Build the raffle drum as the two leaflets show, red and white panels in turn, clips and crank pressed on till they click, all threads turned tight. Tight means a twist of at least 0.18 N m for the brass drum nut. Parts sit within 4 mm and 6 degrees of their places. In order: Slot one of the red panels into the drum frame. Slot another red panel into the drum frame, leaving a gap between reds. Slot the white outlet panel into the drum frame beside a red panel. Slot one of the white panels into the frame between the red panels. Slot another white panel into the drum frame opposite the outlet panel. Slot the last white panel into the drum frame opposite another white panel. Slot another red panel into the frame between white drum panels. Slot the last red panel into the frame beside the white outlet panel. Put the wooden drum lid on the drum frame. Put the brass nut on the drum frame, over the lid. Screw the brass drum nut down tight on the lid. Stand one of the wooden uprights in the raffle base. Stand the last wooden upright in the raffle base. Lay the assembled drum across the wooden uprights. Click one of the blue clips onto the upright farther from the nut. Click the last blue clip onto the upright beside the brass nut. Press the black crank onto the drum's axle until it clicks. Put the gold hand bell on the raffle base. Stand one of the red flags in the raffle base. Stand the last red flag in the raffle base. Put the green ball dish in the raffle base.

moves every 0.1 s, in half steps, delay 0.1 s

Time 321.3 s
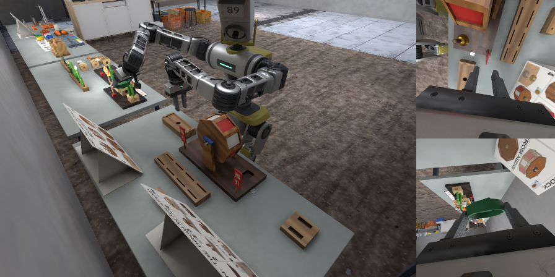C539 R395615506442568545439500421078e425571554 L469633473504600500424502435029e516588421

B448499519
B441499521
B437499522
R502498500 B436499522
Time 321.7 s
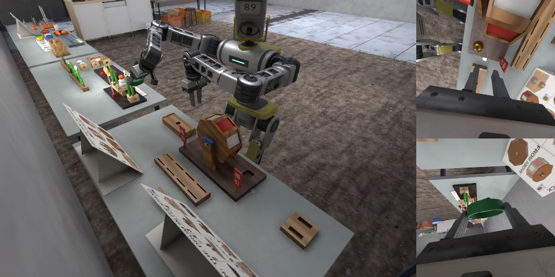C539 R412615513440568541443500418078e439571562 L488632484503600500428502431029e537588434

B438499522
L500500498 B443499521
L500500498 B450499518
R498502500 B459499515
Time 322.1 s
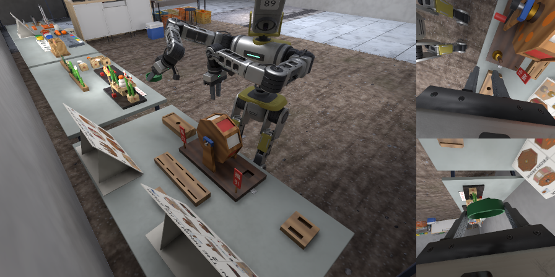C539 R433615523437568537449500414078e456570573 L510632499503600500432502426029e562588452

B471499511
B483500506
B495500504
L498502498 B502500510
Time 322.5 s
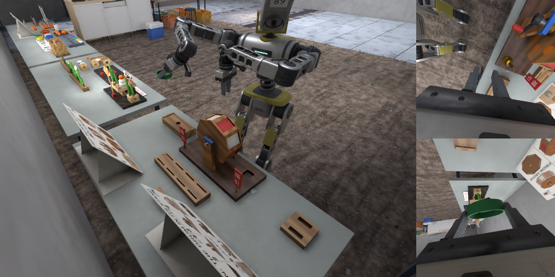C539 R443615529436568535452499412078e465571580 L521632507503600500435502424029e575588462

B506500522
B507500536
R504498497 L502500498 B508500549
L502500498 B509501559
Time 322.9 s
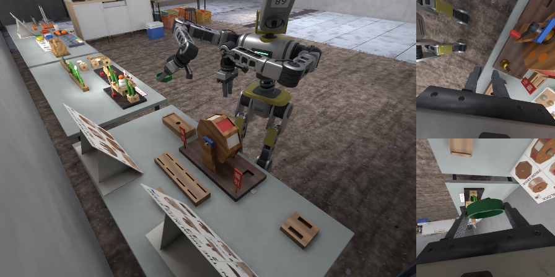C539 R444615519434568531457500410078e463571571 L523632502503600500440502420029e580588460

R501500496 B511501567
B512501572
B513501575
B513501575
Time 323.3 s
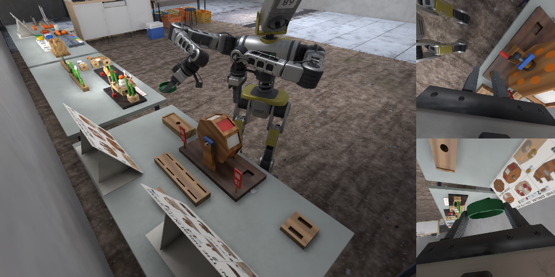C539 R454615488429568518476500403078e462571543 L535632487503600501456502410029e598588458

R500498500500498500500 L502500500 B512501573
B511501568
B510501560
R500500502 B509500550
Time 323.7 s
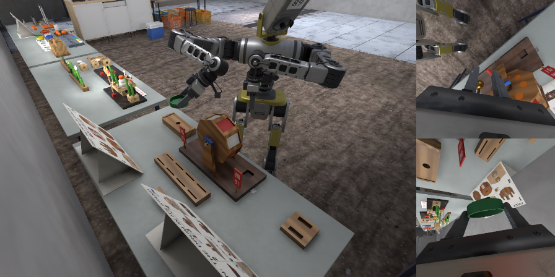C539 R471615456427568501498500400078e467570512 L551632474503600502477502403029e619588459

R498500502 B507500539
L498500502 B505500527
R498500502 B502500513
R498500502500502500500 L496500501
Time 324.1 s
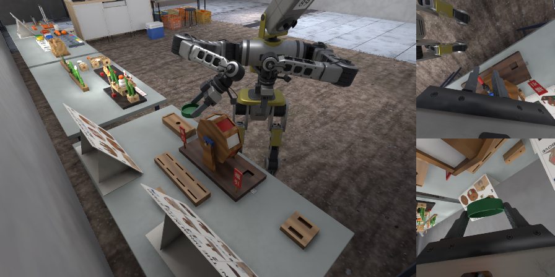C539 R484615441427568492510500401078e472571496 L561632468503600502489502401029e630588461

R496500503
hold
L502500500
hold
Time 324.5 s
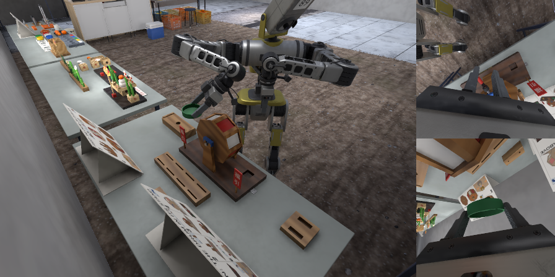C539 R484615441427568493510500400078e473571495 L560632468503600502490502401029e630588461

hold
R500470500e507474507
R500442500e515448514
R500428500e520436519
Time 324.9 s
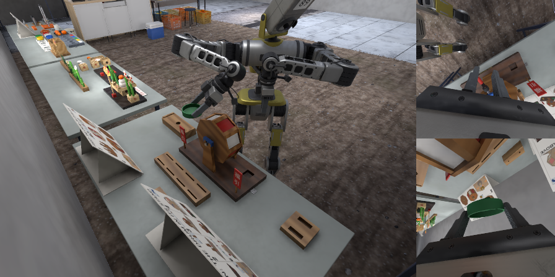C539 R484613441427568493510500401078e473569496 L560632468503600502490502401029e630588461

R500434500e521440519
R500460500e515464514
R500486500
hold
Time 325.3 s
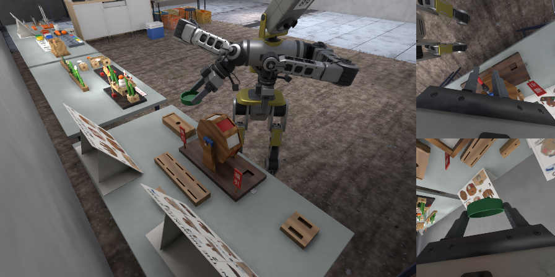C539 R484600441427568493510500401078e477557499 L561632468503600502490502401029e630588461

hold
B499500500
B490500500
B475500500
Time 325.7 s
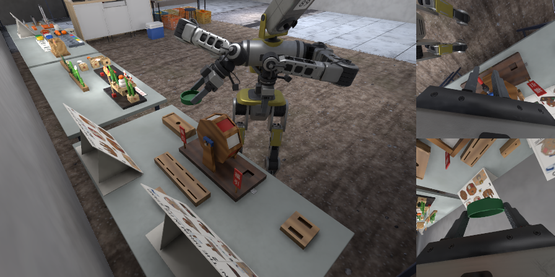C539 R484600441427568493510500401078e477557500 L561632468503600502490502401029e630588462

B462500500
B457500500
B464500500
B479500500
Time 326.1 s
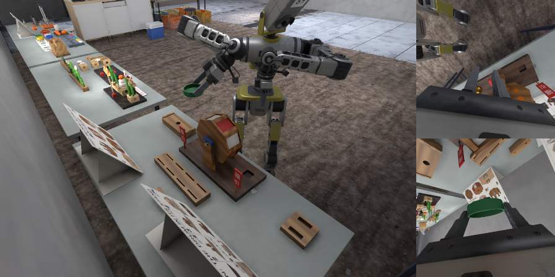C539 R485600457427568492510500401078e478557513 L562632484503600502490502401029e631588475

hold
hold
hold
hold
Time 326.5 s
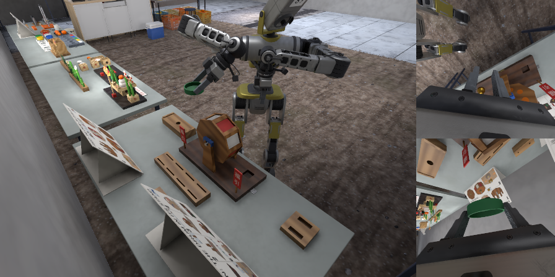C539 R485600459427568493510500401078e479557519 L562632487503600502490502401029e632588481

hold
hold
hold
R500504500 L500504500
R500518500e500518500 L500518500e500518500
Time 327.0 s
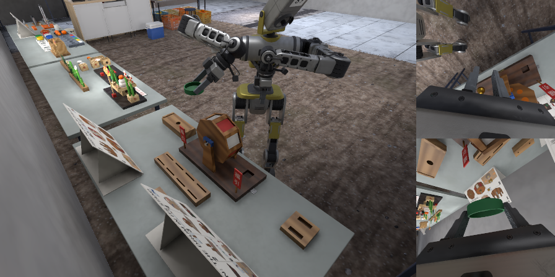C539 R485600460427568493510500401078e479557519 L562632487503600502490502401029e632588480

R500534500e500536500 L500534500e500536500
R500548500e500546500 L500548500e500546500
R500554500e500548498 L500554500e500548500
R500550500e500546498 L500550500e500548500
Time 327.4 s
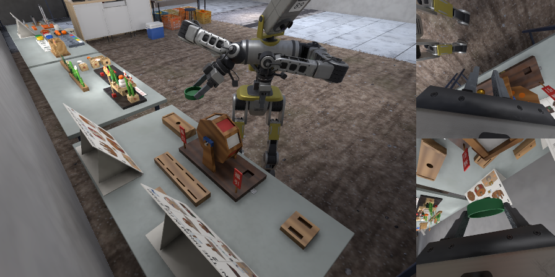C539 R485607460427568493510500401078e479564518 L562639487503600502490502401029e632595481

R500544500e500544500 L500544500e500544500
R500542500e500542500 L500542500e500542500
R500538500e500540500 L500538500e500540500
R500528500e502536502 L500528500e500534500
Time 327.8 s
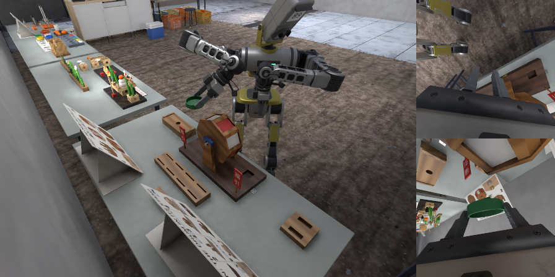C539 R485617460427568493510500401078e478573518 L562650487503600502490502401029e632605480

Re502522502 Le498518500
hold
hold
hold
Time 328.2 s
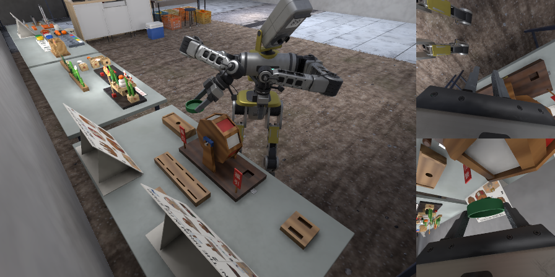C539 R485621460427568493510500401078e479578519 L562653487503600502490502401029e632609481

hold
R507492460495482505500e515488495 L523500504500518500500
R515480420490462512500e524484488 L548496508500540502500
R526468392487448517500e528490483 L571492510500554502500e569490502
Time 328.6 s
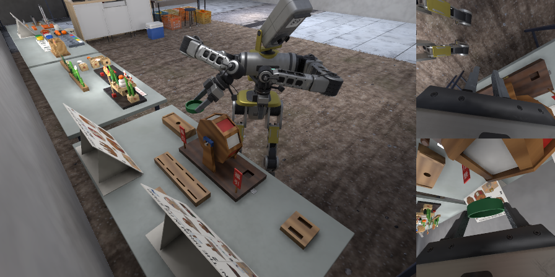C539 R486620457427567488515499401078e480577518 L564653487503600502485502401029e634609481

R532464377485442521500e525496481 L579490513500562502500e583480508
R539458375484438527500e527498481 L584490514500564502500e588490513
R550452380485436531500e526496483 L586490514500566502500e586504518
R560450388488436537500e526496483 L588490513500566502500e585510522
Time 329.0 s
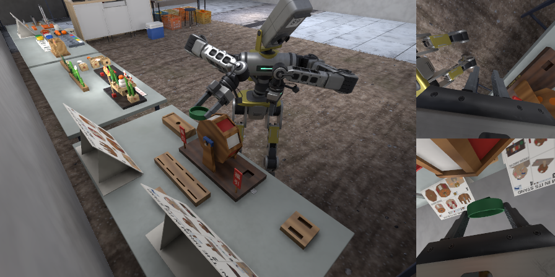C539 R492613432430553453553495415078e486576514 L580651490501600501444501417029e651607482

R566448397489438541500e526498483 L586490514500566500500e584506530
R571450409489442544500e526498485 L581492512500562500500e583490536
R579452419490444546500 L571492512500558500500e572488538
R585454430490446548500 L552494509500544500500e550496530
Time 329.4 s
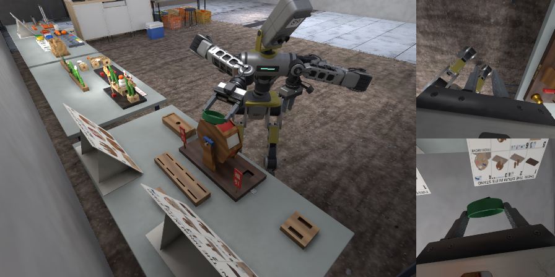C539 R506602410447530421584509447078e492575511 L598649493500600500412500453029e669608489

R591458440491448552500e513516482 L533496504500528500500
R593462450491450554500e508524478 L514498502
R596470457489452555500e515516483
R600474467487454557500e524502488
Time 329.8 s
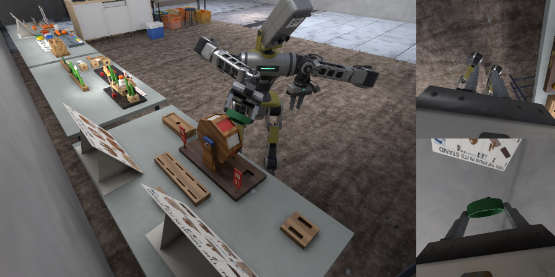C539 R525593397473509404589540479078e496578507 L607648495500600500403500474029e677608494

R601482476488456559500e520508486 L500500500500500500500
R601490485488460559500e515516483
R600498491488460559500e518514485
R597504497486462559500e520510488
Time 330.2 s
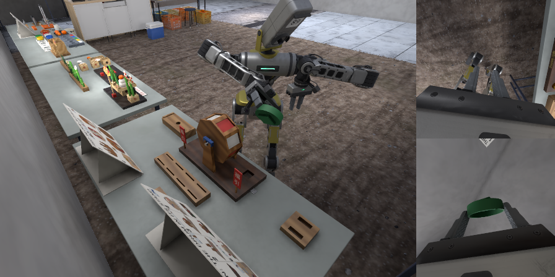C539 R547589392505495400568574500078e501579503 L607648495500600500403500474029e677608494

R594512504486464559500e522508488
R593522508484464560500e520512486
R589528511484464562500
R582538516484466562500
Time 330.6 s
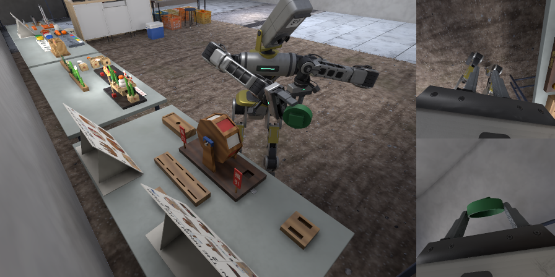C539 R568591393535493407528596503078e506581501 L607648495500600500403500474029e677608494

R579542521482466560500
R573550522480466560500
R565556523480468560500
R559562526480468560500
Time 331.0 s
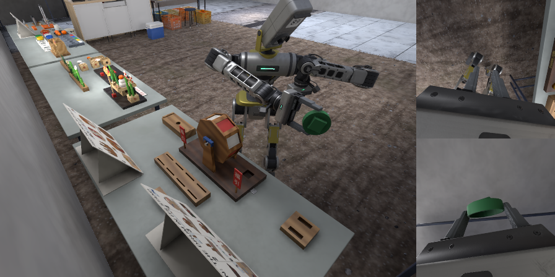C539 R585601397559503419483598491078e508587497 L607648495500600500403500474029e677608494

R554566529480466560500
R546572529480466560500
R535570526481470556500
R521544517490482534500
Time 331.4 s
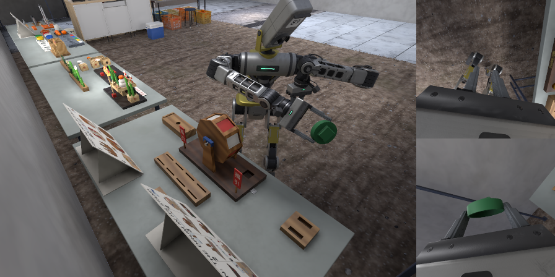C539 R596615403572521434447579468078e509597494 L606648495500600500403500474029e677608494

hold
R500500500500498502500
hold
R500500500
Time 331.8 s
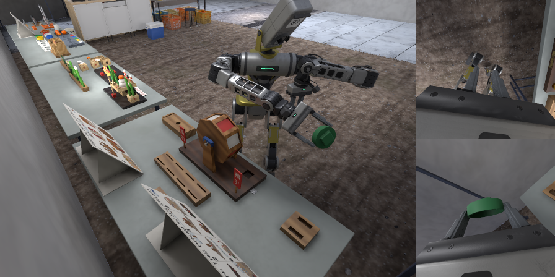C539 R599621405573530439438568460078e511600493 L606648495500600500403500474029e677608494

R503506504498498502500
R508534511492488524500
R514566520484474547500
R512582524482466558500
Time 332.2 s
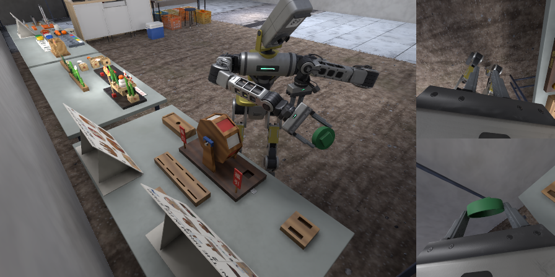C539 R599624406573534441435562456078e511601492 L606648495500600500403500474029e677608494

R504586526482466562500
R496584523484466562500
R487584520484466562500
R479582520486466561500
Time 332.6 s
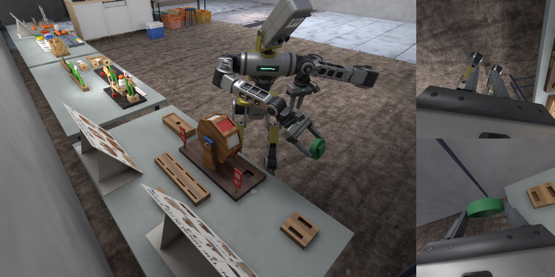C539 R601642411566558452431523432078e516604491 L607648495500600500403500474029e677608494

R471578517486466561500
R464574516488464561500
R458572513492466562500
R451566512494466562500
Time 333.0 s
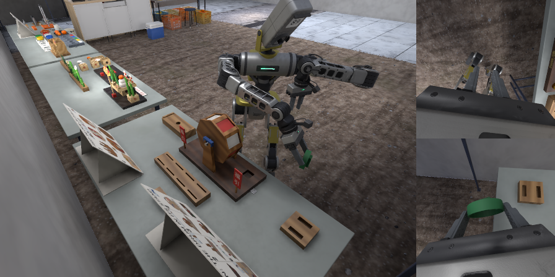C539 R595659415546579460449486415078e522605491 L607648495500600500403500474029e677608494

R445558511495466564500
R439552509497468563500
R434544507499470565500
R432536508503470564500
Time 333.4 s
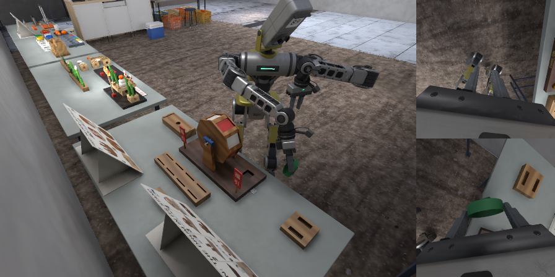C539 R583672417515592464484466407078e529606491 L606648495500600500403500474029e677608494

R431528510505472566500
R429518510507474566500e529522501
R429510512509476565500e522534498
R432504516514480567500e527540501
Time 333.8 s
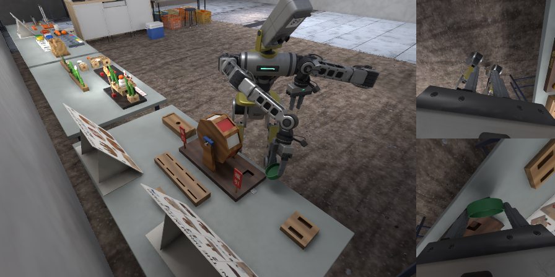C539 R568679419476591465521470407078e536609491 L607648495500600500403500474029e677608494

R434498517513484565500e525540504 Le500502500
R440498518511488555500e508530501 Le502502500
R445506520509492541500
R453516520506496523500
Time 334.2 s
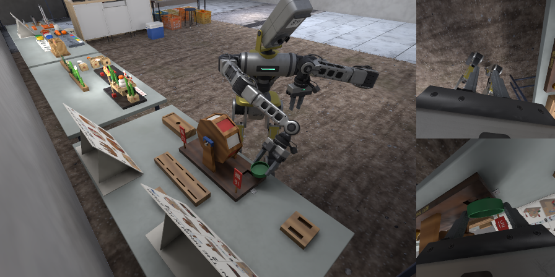C539 R554679422442575467542493409078e540616492 L607648495500600500403500474029e677608494

R463524521
R474520515
R483514509
R493506505
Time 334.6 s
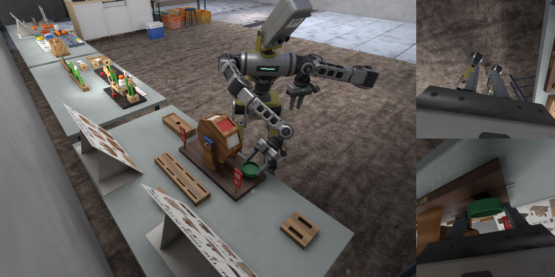C539 R545683426435569468544500410078e534617491 L606648495500600500403500474029e677608494

R498502502
hold
hold
R500500500500500502500
hold
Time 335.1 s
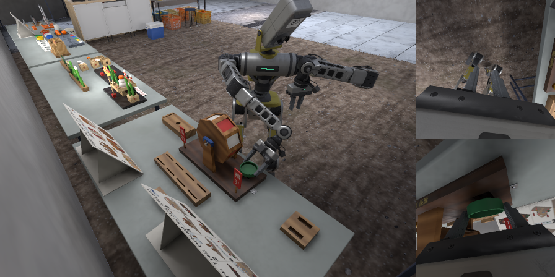C539 R544684427435569468544500410078e533617490 L606648495500600500403500474029e677608494

hold
hold
R502500500500498500500
R506500499498492502500
R504500497497492505500
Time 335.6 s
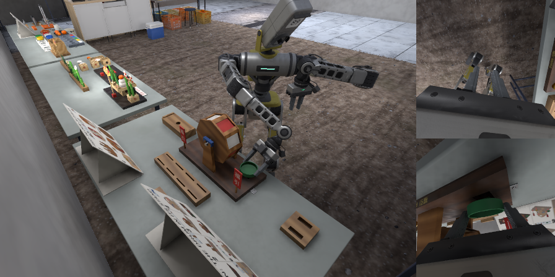C539 R544684427435569468544500410078e533617490 L606648495500600500403500474029e677608494

R502502498
R502506500
R500510500
R500510500
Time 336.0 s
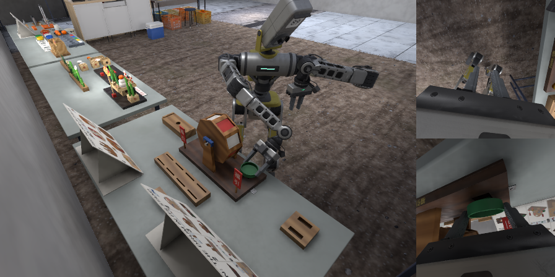C539 R545685426435567465547500412078e533617491 L606648495500600500403500474029e677608494

R500510500
R502512502e498518500
R502512502e494522501
R500510502500498500500
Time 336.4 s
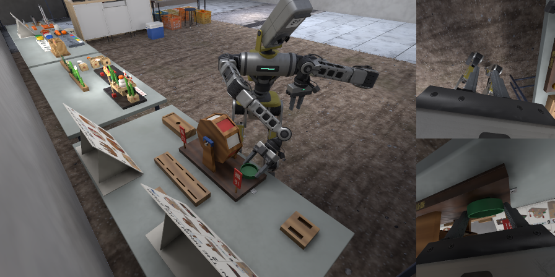C539 R545687426434567464547499412078e533619491 L607648495500600500403500474029e677608494

hold
hold
R502510502502494498500
R502510502502490498500
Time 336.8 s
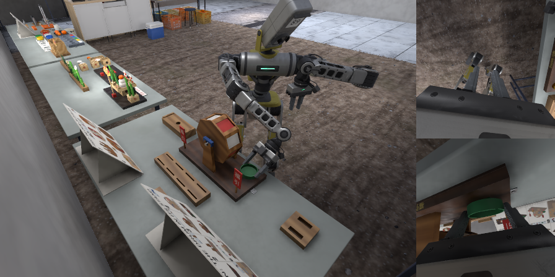C539 R545687426434566463548499412078e532620491 L606648495500600500403500474029e677608494

R504510501504490497500
hold
R504510501504496497500
hold
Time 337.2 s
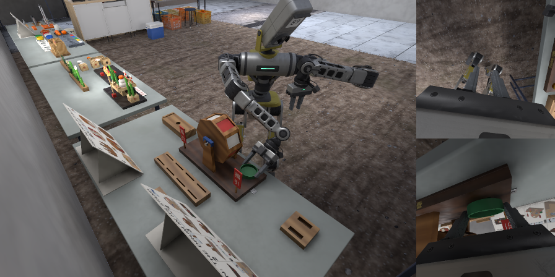C539 R544687426435565461551499414078e531620490 L607648495500600500403500474029e677608494

hold
R504514501
R504516501
hold
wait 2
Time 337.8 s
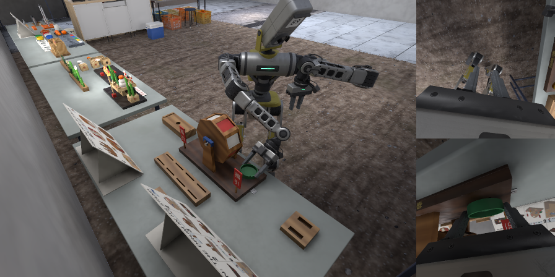C539 R544687426435565461551499414078e531620490 L607648495500600500403500474029e677608494

R504510501
R504504501
R504502501
hold
hold
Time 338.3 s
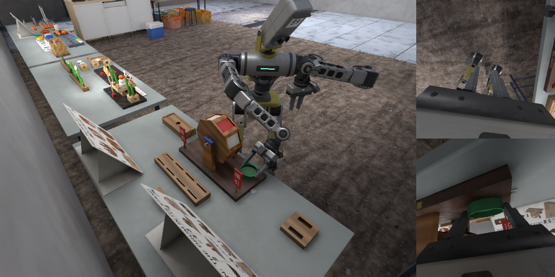C539 R544687426436566461551499414078e531619490 L606648495500600500403500474029e677608494

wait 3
R500502500503502495500
R500502498503504495500
R500506498
R500508498
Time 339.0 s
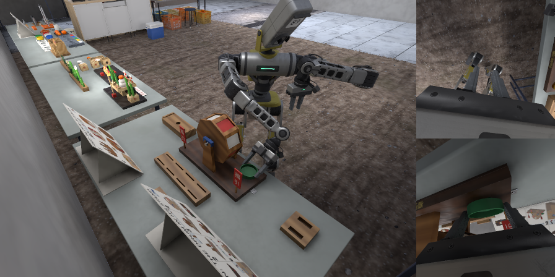C539 R544687426436568463550499413078e531619490 L607648495500600500403500474029e677608494

R500508500500500500500
R500508500
R500508500
hold
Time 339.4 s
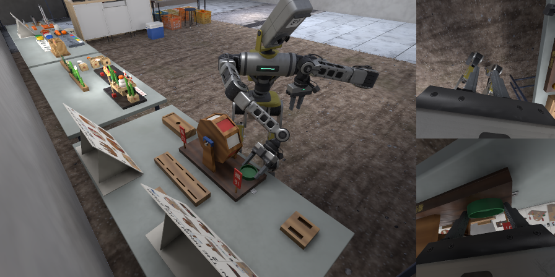C539 R544689426436568464549500413078e531621490 L607648495500600500403500474029e677608494

R500504500
hold
hold
R500500500
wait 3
R500500500500500500518
hold
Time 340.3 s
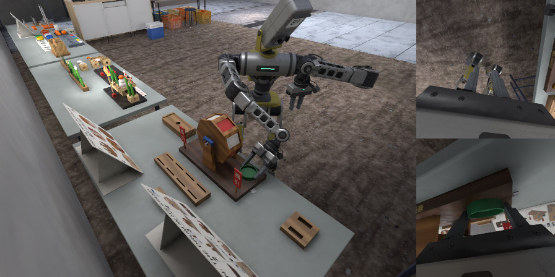C539 R544689426436568464549500413078e531621490 L607648495500600500403500474029e677608494

hold
hold
R502494500
R504478501
R509458507501502496500
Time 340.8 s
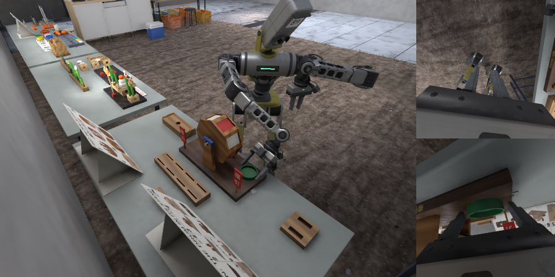C539 R544689426436568464549500413096e531621490 L606648495500600500403500474029e677608494

R508436513502504487500
R505420519504508479500
R498408525505512471500
R493402530508516464500
